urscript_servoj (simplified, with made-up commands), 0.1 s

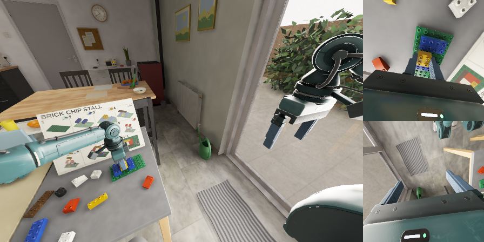R joints 30 111 -7 126 -60 98 -149, 274 -382 315, 0 0 -100, 0 100 0, 110. L joints 83 21 -100 66 89 -76 -28, 562 129 47, 0 0 -100, 96 28 0, 30. Torso joints 371. Base. Camera 115 -27 540, 80 -25 -54, -30 -95 0
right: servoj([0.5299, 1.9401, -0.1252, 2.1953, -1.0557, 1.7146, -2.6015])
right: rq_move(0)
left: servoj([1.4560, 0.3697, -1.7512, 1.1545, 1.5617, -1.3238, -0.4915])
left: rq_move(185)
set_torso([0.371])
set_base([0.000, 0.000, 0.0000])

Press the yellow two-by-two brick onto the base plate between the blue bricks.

left: servoj([1.4496, 0.3682, -1.7522, 1.1495, 1.5582, -1.3183, -0.4937])
left: rq_move(210)
